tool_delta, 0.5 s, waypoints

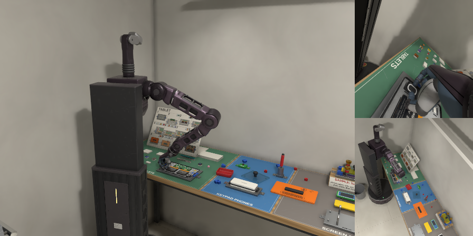R -74 748 1567, -1 100 1, -82 -1 58, 8, tips 15 25 90, 15 53 92, 5 38 53, -8 36 47, -19 35 43. Base. Camera 754, 0 27 96, 100 -1 0

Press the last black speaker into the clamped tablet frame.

R500500498501500500492t503524486i505476484m500500500r500500500l500500500 B500500500
